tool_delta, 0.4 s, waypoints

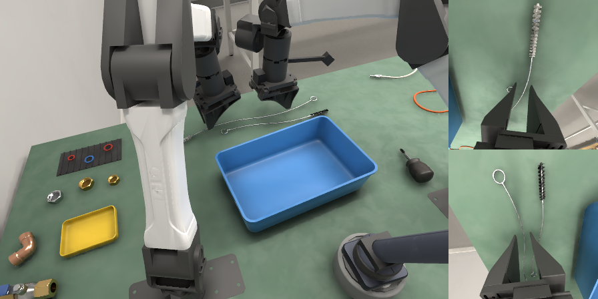R 119 463 566, -5 100 -2, 33 -1 -94, 26. L -92 467 512, 12 99 6, -43 0 90, 26. Camera 500, -8 74 66, 99 10 0

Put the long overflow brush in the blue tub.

R499498507 L498503507499499502500
